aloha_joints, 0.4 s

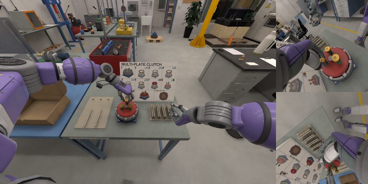R joints 89 57 -108 128 49 -43 -125, 410 -91 1021, 75 57 -33, -36 -6 -93, 14, tips 14 23 124, 24 50 125, 7 52 125, -10 43 56. L joints 90 52 -105 86 125 -52 -73, 440 185 981, -1 -1 -100, -3 100 -1, 16, tips 17 -32 124, 23 -61 125, 6 -64 125, -10 -43 55. Torso joints 539. Base. Head 14 45. Camera 82 19 1437, 69 17 -70, 24 -97 0
[1.571, 0.910, -1.824, 1.497, 2.189, -0.910, -1.274, 0.17, 0.017, -0.032, 0.124, 0.023, -0.061, 0.125, 0.006, -0.064, 0.125, -0.010, -0.043, 0.055, 1.557, 1.001, -1.890, 2.235, 0.851, -0.759, -2.182, 0.14, 0.014, 0.023, 0.124, 0.024, 0.050, 0.125, 0.007, 0.052, 0.125, -0.010, 0.043, 0.056, 0.539, 0.000, 0.000, 0.000, 0.240, 0.779]

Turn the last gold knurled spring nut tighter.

[1.552, 0.854, -1.788, 1.404, 2.215, -1.045, -1.433, 0.01, 0.008, -0.062, 0.110, 0.021, -0.047, 0.119, 0.006, -0.049, 0.118, -0.010, -0.043, 0.055, 1.557, 1.000, -1.890, 2.233, 0.853, -0.758, -2.184, 0.14, 0.013, 0.023, 0.124, 0.024, 0.050, 0.126, 0.007, 0.052, 0.125, -0.010, 0.043, 0.056, 0.539, 0.000, 0.000, 0.000, 0.240, 0.779]
